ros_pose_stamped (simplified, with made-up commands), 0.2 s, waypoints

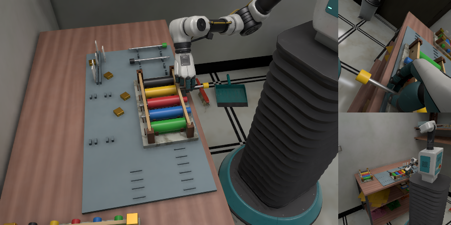R 398 -265 876, -2 1 -100, 40 92 0, 5, tips 15 36 124, 24 54 125, 6 56 125, -10 43 56, -22 42 51. Base. Camera 873 416 1621, -34 -59 -73, -86 50 -1
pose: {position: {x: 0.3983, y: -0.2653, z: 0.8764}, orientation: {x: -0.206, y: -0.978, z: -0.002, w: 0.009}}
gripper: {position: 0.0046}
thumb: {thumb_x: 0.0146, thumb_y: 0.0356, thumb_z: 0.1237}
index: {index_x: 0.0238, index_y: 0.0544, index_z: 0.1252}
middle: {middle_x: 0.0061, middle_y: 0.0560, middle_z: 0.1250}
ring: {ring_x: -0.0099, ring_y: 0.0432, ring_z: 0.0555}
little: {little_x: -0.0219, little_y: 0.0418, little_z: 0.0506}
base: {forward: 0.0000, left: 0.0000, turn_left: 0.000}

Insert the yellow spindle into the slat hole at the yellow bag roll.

pose: {position: {x: 0.4151, y: -0.2714, z: 0.8768}, orientation: {x: -0.206, y: -0.978, z: 0.000, w: 0.008}}
gripper: {position: 0.0000}
thumb: {thumb_x: 0.0172, thumb_y: 0.0496, thumb_z: 0.1188}
index: {index_x: 0.0219, index_y: 0.0462, index_z: 0.1224}
middle: {middle_x: 0.0054, middle_y: 0.0498, middle_z: 0.1218}
ring: {ring_x: -0.0101, ring_y: 0.0426, ring_z: 0.0557}
little: {little_x: -0.0212, little_y: 0.0409, little_z: 0.0511}
base: {forward: 0.0002, left: 0.0001, turn_left: 0.000}
